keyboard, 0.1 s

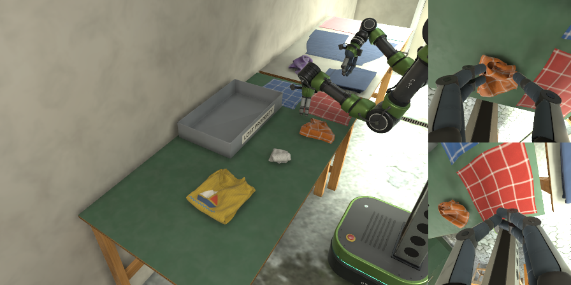R 644 812 1562, -16 98 -13, 77 21 61, 0, tips 0 -5 144, 12 3 146, -12 4 146. L 403 888 1347, 0 100 0, 37 1 93, 46, tips 0 32 146, 12 -31 147, -12 -31 147. Base. Camera 1004, -3 62 78, 100 4 0

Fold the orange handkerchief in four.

R> a2 s3 j1 L> d6 s8 e1 x1 thumb 0 -3 0 index 0 3 0 middle 0 1 0
